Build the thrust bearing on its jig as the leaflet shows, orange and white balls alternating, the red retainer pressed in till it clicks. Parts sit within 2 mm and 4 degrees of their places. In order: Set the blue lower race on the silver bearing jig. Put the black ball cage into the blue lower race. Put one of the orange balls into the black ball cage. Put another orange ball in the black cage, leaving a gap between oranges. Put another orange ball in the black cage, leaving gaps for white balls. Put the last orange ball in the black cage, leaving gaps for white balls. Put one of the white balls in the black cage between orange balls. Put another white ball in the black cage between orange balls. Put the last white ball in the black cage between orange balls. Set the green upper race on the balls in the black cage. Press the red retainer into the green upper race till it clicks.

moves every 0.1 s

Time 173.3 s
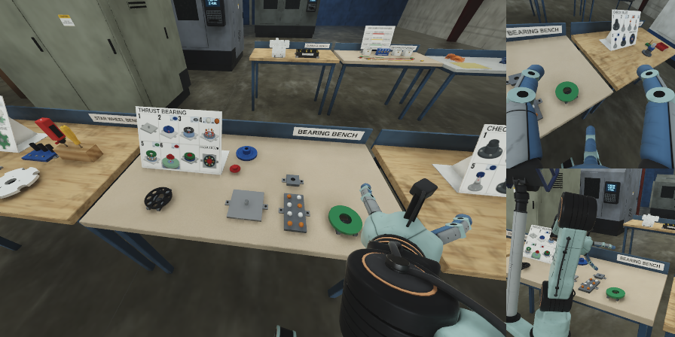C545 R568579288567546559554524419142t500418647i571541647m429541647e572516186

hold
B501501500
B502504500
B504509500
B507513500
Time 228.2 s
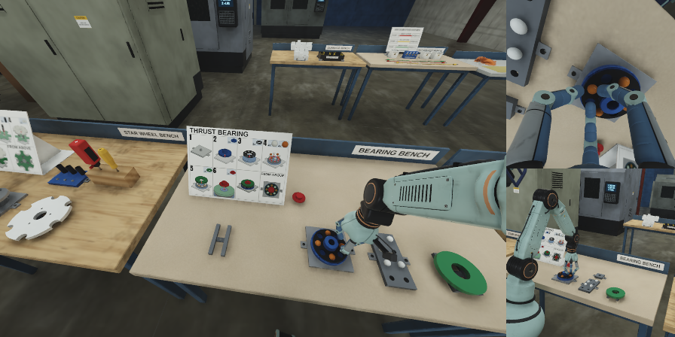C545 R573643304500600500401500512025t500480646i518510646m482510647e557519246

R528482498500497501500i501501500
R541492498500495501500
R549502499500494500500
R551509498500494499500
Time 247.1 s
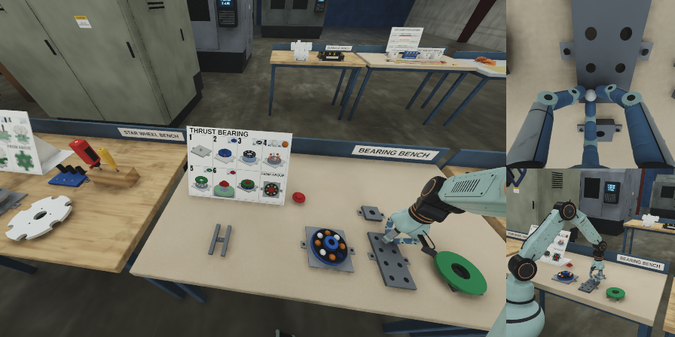C545 R618652312500600500420500560018t500483647i515508646m486508646e578533260

Rt500503498i495497497m505498497
Rt500506496i491494495m508495495
Rt500508496i490494494m509495495
R500499500t500507497
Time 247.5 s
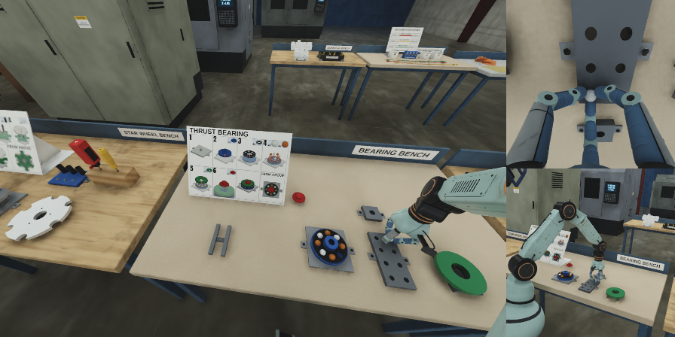C545 R618652312500600500420500560015t500484646i513508646m487507645e578533260

R500492500
R498483500
R488475497500502500500
R476472493500504500500
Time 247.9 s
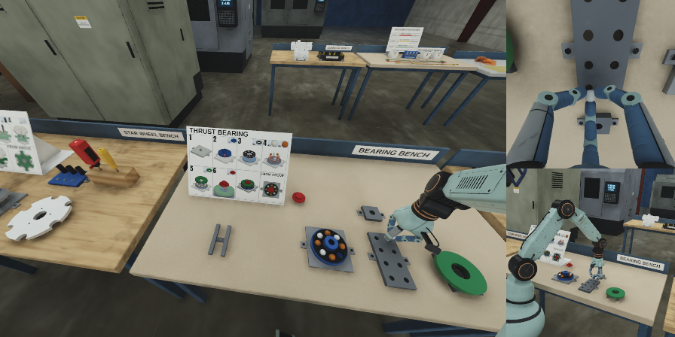C545 R616646312500600500421500561014t500485646i513508645m487507645e575530257

R464480490500506500500
R457489488500508501500
R453495487500508501500
R452496486500509500500
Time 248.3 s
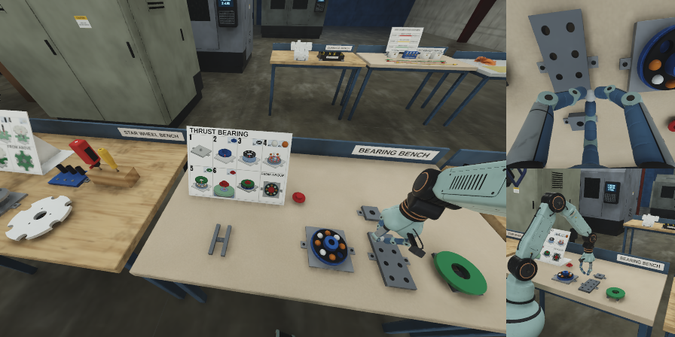C545 R598640307500600500428500569014t500485646i513508645m487507645e565522249

R453495487500509500500
R453496487499508501500
R453499487499507501500
R455503487500505501500
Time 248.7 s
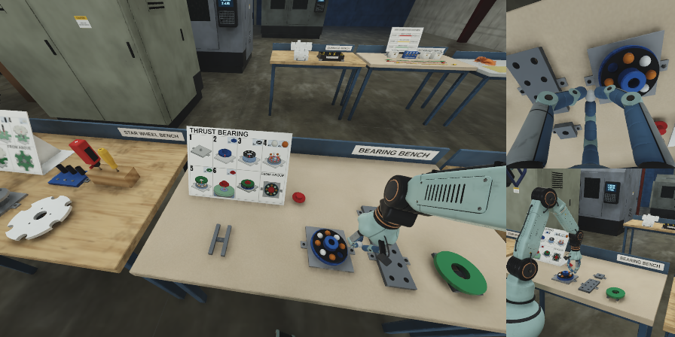C545 R577639301501600500437501578014t500485646i513508645m487507645e557517241

R468511491
R482519495
R492519498
R498514499
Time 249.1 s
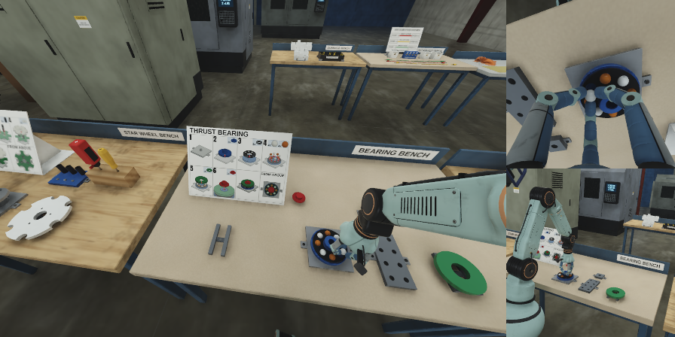C545 R568645298500600500438500579014t500485646i513508645m487507645e555517242

R500507500
hold
Ri492494496
hold
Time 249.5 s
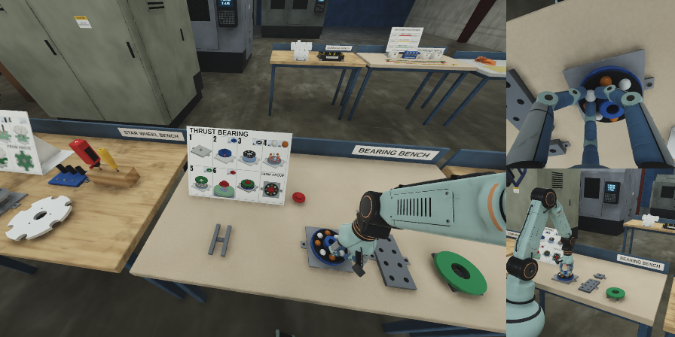C545 R568647298500600500438500579014t500485646i513508645m487507645e555518244

Rt500505498i494495497m506497498
Rt500502499i498499499m502499499
Rt500499500i501501500m499501500
Rt500497500i502502500m497501500
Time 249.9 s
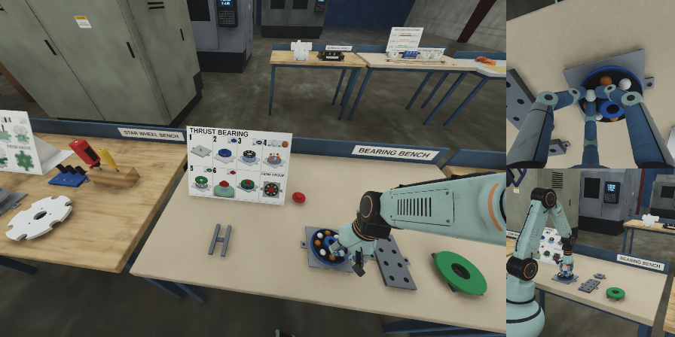C545 R568647298500600500438500579016t500484646i514508646m487507646e555518244

Rm498501500
hold
R500499500t500499500i501501500m498501500
R500494500t500498500i502501500m498502500
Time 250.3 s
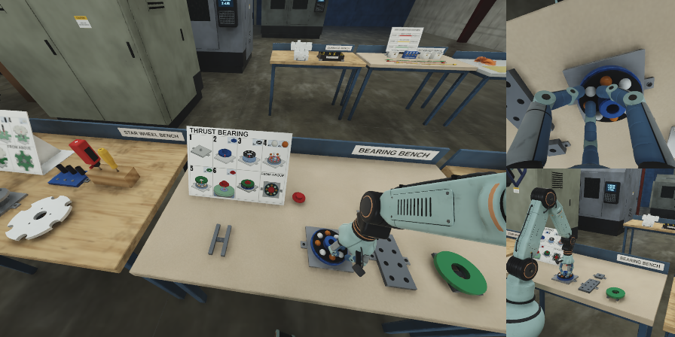C545 R568647298500600500438500579021t500481646i516509646m485508646e555518243

R500487501t500498501i502501501m497502501
R498479504
R496472509
R493473517i501500500
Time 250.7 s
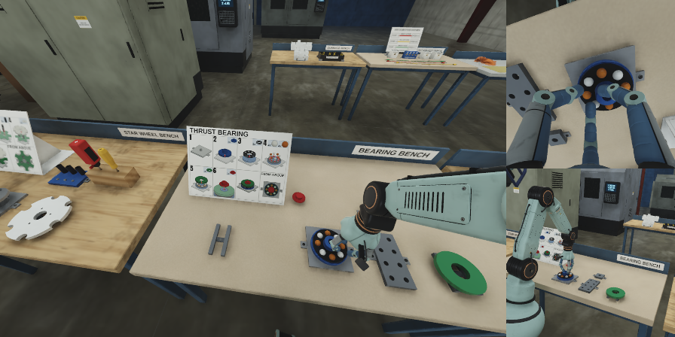C545 R567638300500600500438500579025t500479647i518510647m482510646e554516238

R490477524
R491485522
R493491517
R497496509
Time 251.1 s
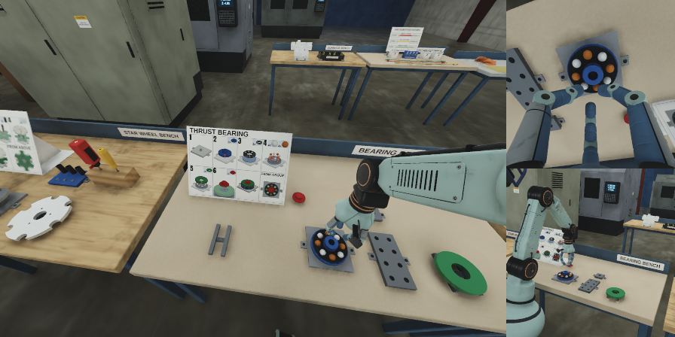C545 R563631308500600500438500579026t500479647i518510646m482510646e553516240

hold
R500500500
hold
R501500499t500494500i505503500m495503500
R509500497502502500500t500482500i515509500m484509500
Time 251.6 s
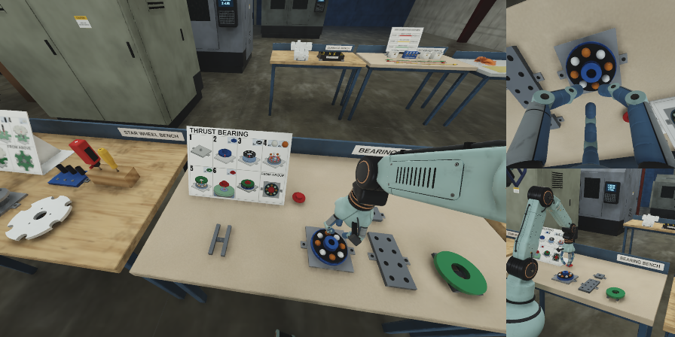C545 R564630309500600501439499579031t500477647i520511646m480511646e553516240

R520500495504503499500t500475500i525514500m475515500
R532501492508505497500t500468500i532518500m468518500
R541501489512507496500t500462500i534520500m466520500
R544501487514509495500t500471500i527516500m473516500
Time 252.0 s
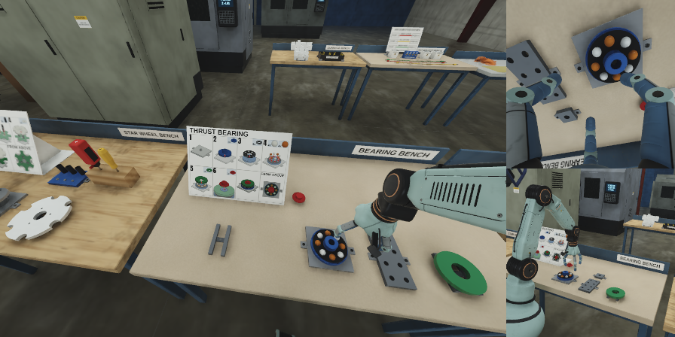C545 R578631306504599514445490583112t500437648i555532648m445532648e554514234

R543501487514510494500t500482499i517510499m483510499
R543501488514511493500t500490499
R543502489513511492500
R545502489510512493500
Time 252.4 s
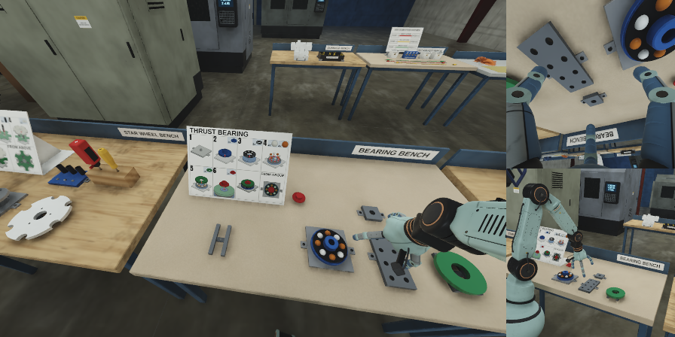C545 R598631301517593532458478588139t500422647i566538647m434538647e554513228

R548502488507514495500
R551502488504515498500t500501500
R552502488501515500500
R552501488497515503500
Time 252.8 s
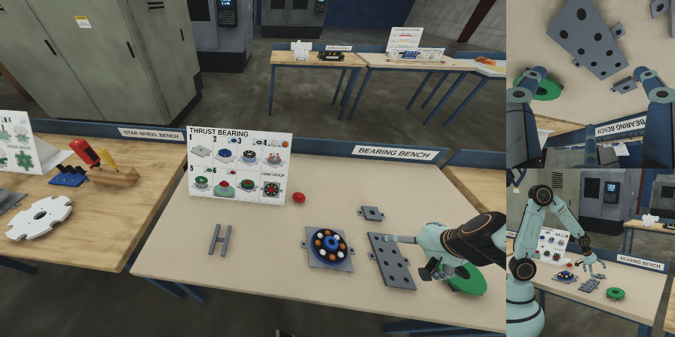C545 R620632296525591531477474594139t500422647i567538647m434539647e558514232

R551501489494514506500
R548502490491513509500
R546503491490511510500
R544505491490510511500
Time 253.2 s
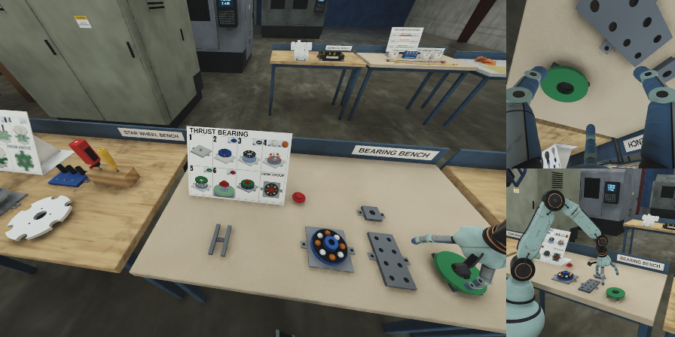C545 R640633291516598515498485599138t500423647i567538647m434539647e571520239

R543508491490509511500
R543514491490509511500
R540520492492508510500
R525523495495505506500
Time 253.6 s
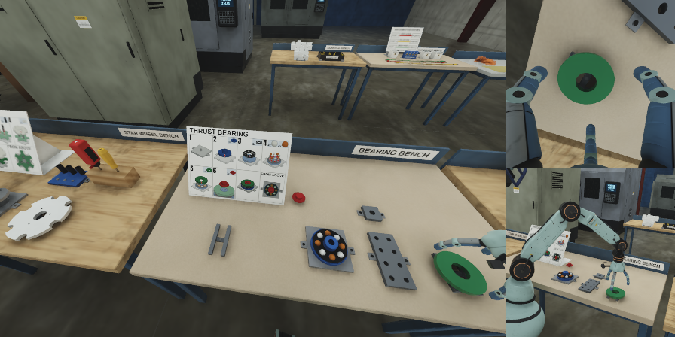C545 R657640287501600501511499599138t500423647i567538647m434539647e590532247

R509521498498502502500
R501512500
hold
hold
hold
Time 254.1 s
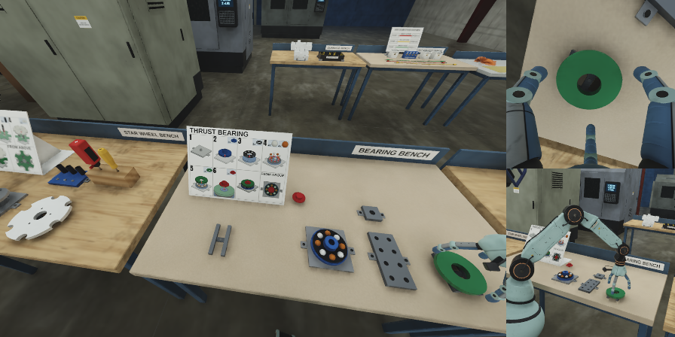C545 R658644287500600500512500599138t500423647i567538647m434539647e595536249

R499505500
R498511499
R498515499
R499516499
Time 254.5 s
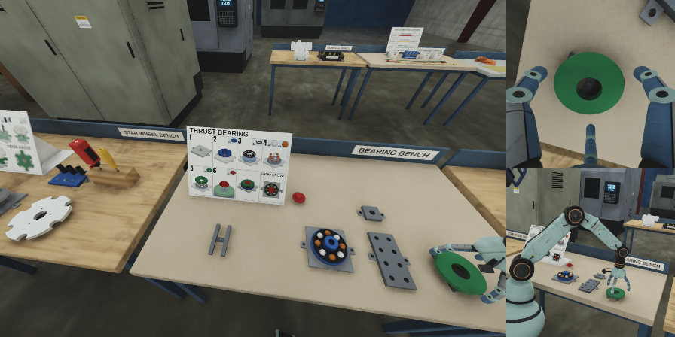C545 R658648287500600500512500599138t500423647i567538647m434539647e596537250

R499514499
R500510500
R500505500
hold
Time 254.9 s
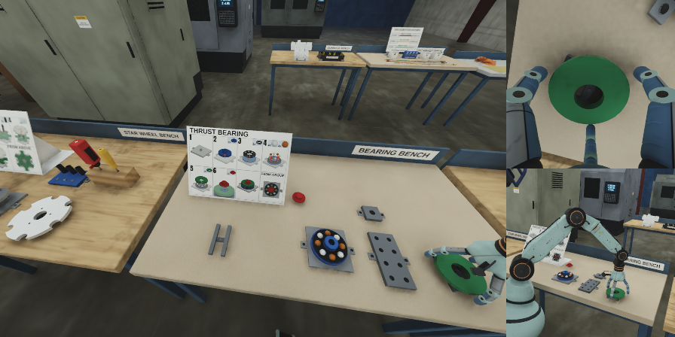C545 R657653287500600500512500599138t500423647i567538647m434539647e597539251

hold
hold
Rt500512500i490494500m510494500
hold
Ri491495500m509494500
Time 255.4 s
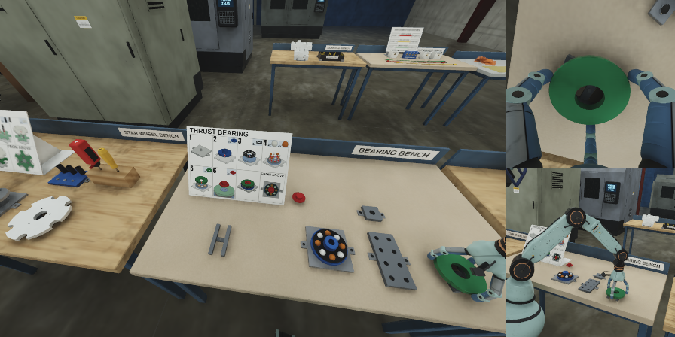C545 R657653287500600500512500599119t500433647i558534647m442534647e597539251

Rt500500501i501501500m499500500
Ri496497501m504498501
Rt500505502i488493502m511494502
Rt500512501i481489501m518489501
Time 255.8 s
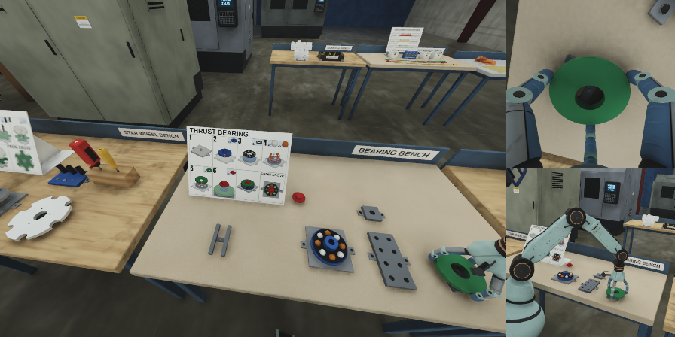C545 R657653287500600500512500599117t500432648i557532648m444532648e597539251

hold
R500496500t500513500i483491500m517490500
R500488500m517491500
R494478502
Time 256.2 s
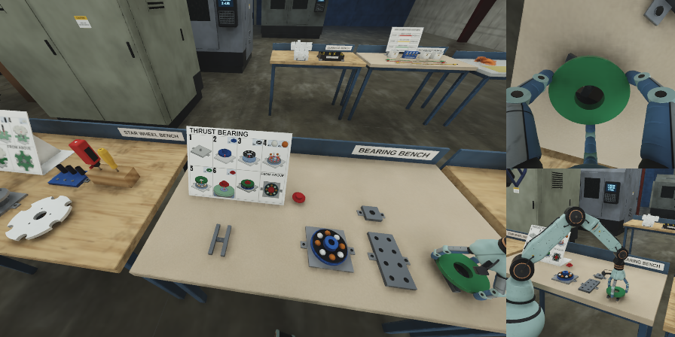C545 R657649287500600500512500599115t500433647i556532647m444532647e596538251

R482471504500498500500
R468473507500496500500
R457481508500494501500
R451488510500493501500
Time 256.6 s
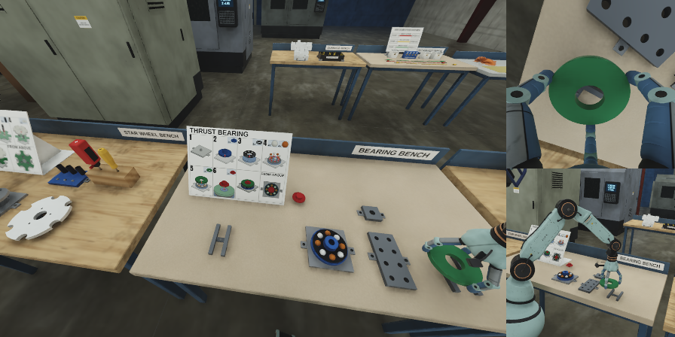C545 R642640290500600500505500600115t500433647i556532647m444532647e586529248

R450493511500492500500
R450497511500491500500
R450498511500490501500
R450497510500490501500
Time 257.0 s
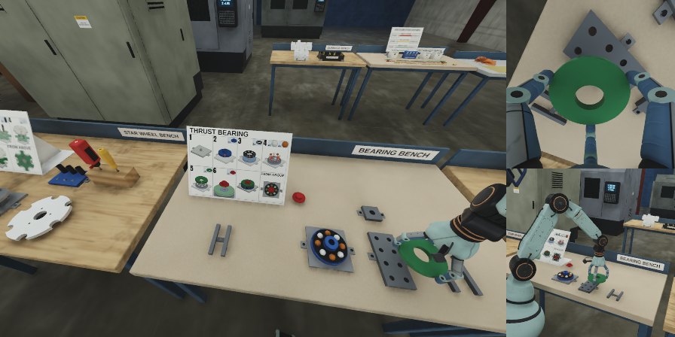C545 R620638294501600500492500600115t500433647i556532647m444532647e573523246

R449497511500490501500
R449497511500490501500
R449498510500490501500
R450498510500491501500
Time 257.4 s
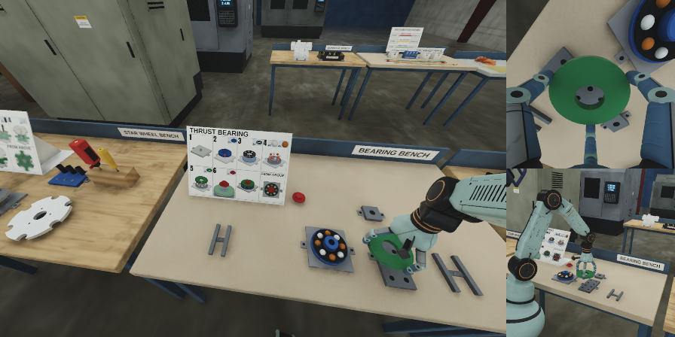C545 R598637299500600500477500597115t500433647i556532647m444532647e564519243

R450497511500491500500
R450497511500492500500
R450498511500493501500
R451500511500494501500
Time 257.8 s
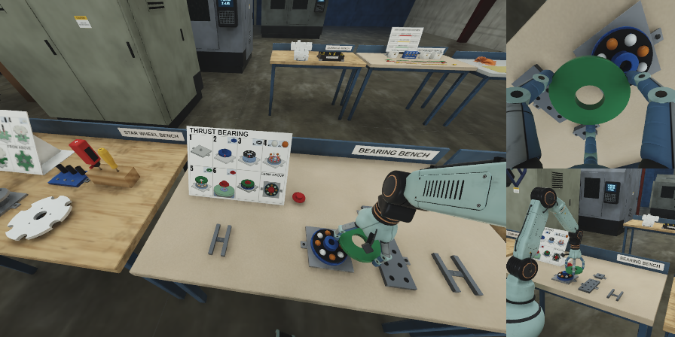C545 R576637304501600500466500594115t500433647i556532647m444532647e557517241

R452502510500496501500
R461506508500498501500
R475511506500499501500
R488511503
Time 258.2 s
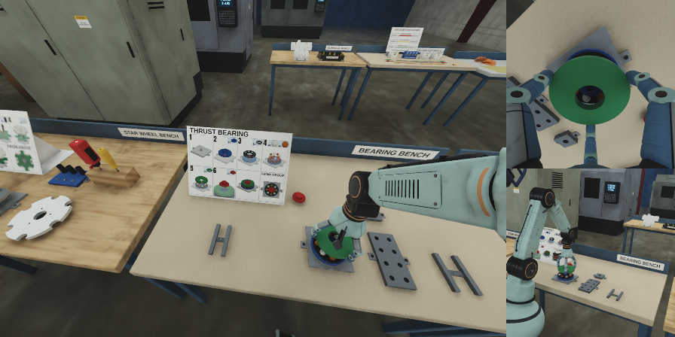C545 R562640307501600500463500593115t500433647i556532647m444532647e554518244

Ri484490500m516490500
hold
hold
hold
hold
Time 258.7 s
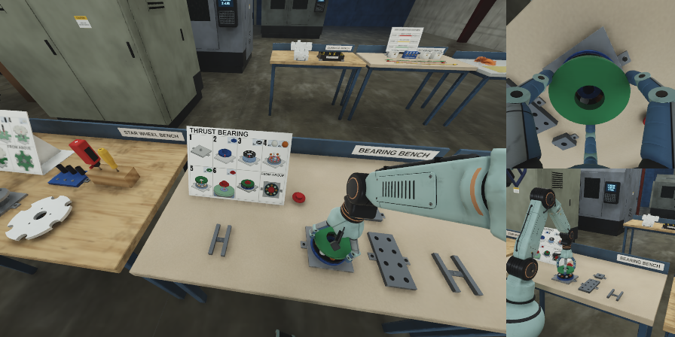C545 R561641307500600500463500593115t500433647i556532647m444532647e553518245

R500501499
R500502499
R500502499
R500502499
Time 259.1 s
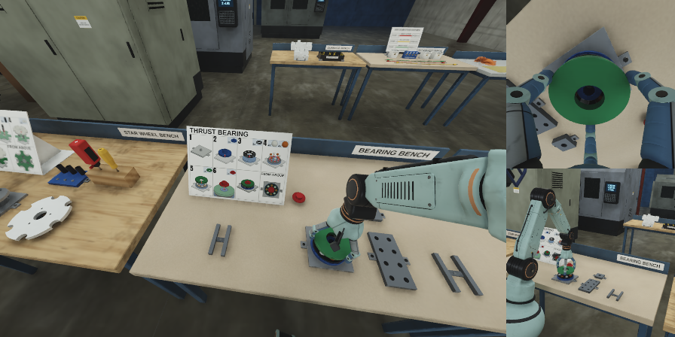C545 R561642306500600500463500593115t500433647i556532647m444532647e554518245

R500504499
R500505499
R500505500
R500505500
